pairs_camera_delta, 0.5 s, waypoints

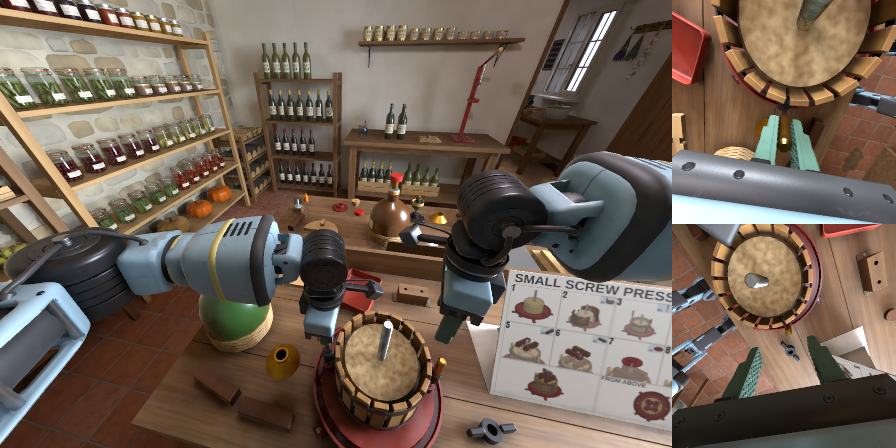R 179 154 370, 0 82 57, 40 -52 75, 56. L -18 224 458, 0 82 57, -19 56 -81, 15. Base. Camera 635, 0 -83 -56

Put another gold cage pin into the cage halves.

R: position x=+0 y=+0 z=+0 rotation rx=+0.0 ry=-0.1 rz=-0.1 | L: position x=+0 y=+11 z=+8 rotation rx=+0.2 ry=-0.1 rz=-0.1 grip=-15 | base forward=+0 left=+0 turn_left=+0.0
